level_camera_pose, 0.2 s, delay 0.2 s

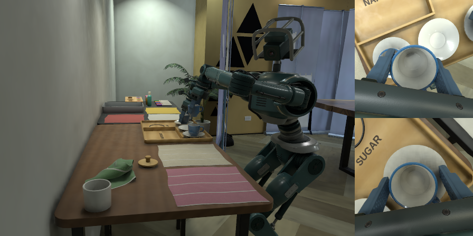R 45 339 1576, -32 94 15, 42 0 91, 79. L 85 246 1366, -30 94 14, 41 0 91, 61. Base. Camera 1185, 0 21 98, 100 -2 0
R511585644468594515542500591079 L521562591470594514541500591061 B500500500

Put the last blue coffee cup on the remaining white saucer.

R512584644468594515542500591088 L521561591470594514541500591051
